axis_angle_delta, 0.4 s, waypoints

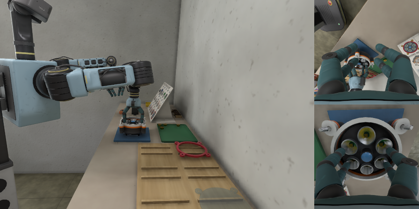R 502 -163 99, -1 0 -100, -64 76 0, 85, tips 18 -52 132, 19 48 132, -19 48 132, -19 -48 132. L 571 55 212, -2 -25 -97, 100 -10 0, 36, tips 18 26 130, 19 -26 131, -19 -26 131, -19 26 131. Base. Camera -219 -827 422, 80 55 -23, 58 -81 5

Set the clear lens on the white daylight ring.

right position: -0.1 -0.2 2.4; rotation: 0.02 0.12 -0.99 0.5; gripper: 10.0; thumb: 0.0 -0.7 -0.2; index: 0.0 1.1 -0.2; middle: 0.0 1.1 -0.2; ring: 0.0 -1.1 -0.2
left position: 0.0 0.0 0.0; gripper: 3.6; thumb: 0.0 0.0 0.0; index: 0.0 0.0 0.0; middle: 0.0 0.0 0.0; ring: 0.0 0.0 0.0
base: 0.0 0.0 0.0
